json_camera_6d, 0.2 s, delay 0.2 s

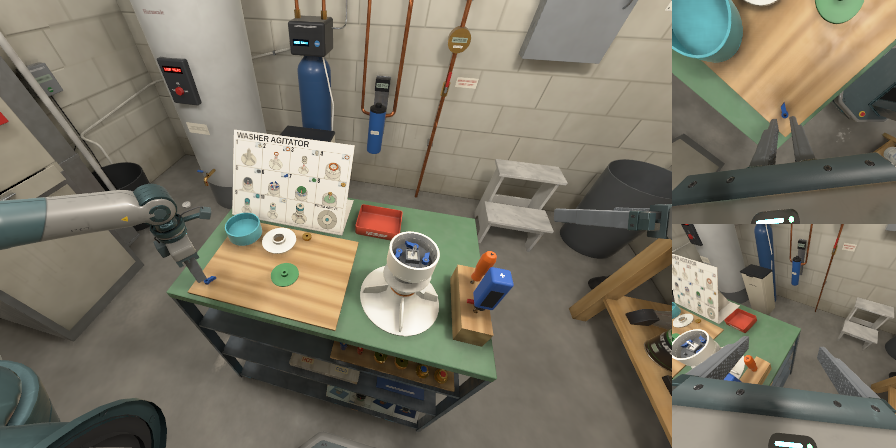R 487 -17 513, -18 -10 98, 98 -2 17, 128. L -386 139 760, 0 70 72, 63 56 -54, 22. Base. Camera 701, 0 -70 -71
{"right": {"position": [0.487, -0.017, 0.513], "rotation": [-0.008, -0.995, -0.098, 0.984, -0.025, 0.175], "gripper": 0.128}, "left": {"position": [-0.386, 0.139, 0.760], "rotation": [0.776, -0.451, 0.440, 0.630, 0.556, -0.541], "gripper": 0.022}, "base": [0.000, 0.000, 0.000]}

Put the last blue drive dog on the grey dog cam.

{"right": {"position": [0.487, -0.017, 0.513], "rotation": [-0.007, -0.995, -0.098, 0.984, -0.024, 0.176], "gripper": 0.128}, "left": {"position": [-0.383, 0.140, 0.761], "rotation": [0.865, -0.359, 0.351, 0.502, 0.619, -0.604], "gripper": 0.022}, "base": [0.000, 0.000, 0.000]}
